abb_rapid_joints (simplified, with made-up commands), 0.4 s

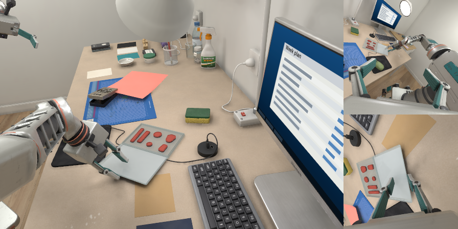R joints 10 89 -28 132 67 -72 -20, 460 -482 36, 43 -12 -90, -90 -11 -42, 45. L joints 62 23 -30 90 -98 106 -57, 529 35 337, -31 -91 -29, -89 17 43, 144. Torso joints 233. Camera 100 -976 582, 67 51 -54, 57 -82 -7
T_ROB_R: MoveAbsJ [9.7,89.3,-27.9,131.9,66.7,-72.4,-19.7], v10, fine, tool0;
T_ROB_R: g_MoveTo 45.2;
T_ROB_L: MoveAbsJ [61.6,22.8,-30.0,90.0,-97.6,106.2,-57.2], v10, fine, tool0;
T_ROB_L: g_MoveTo 144.0;
Set_torso [233.2];

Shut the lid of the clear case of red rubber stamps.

T_ROB_R: MoveAbsJ [9.6,100.8,-28.3,135.9,59.6,-58.4,-13.9], v150, fine, tool0;
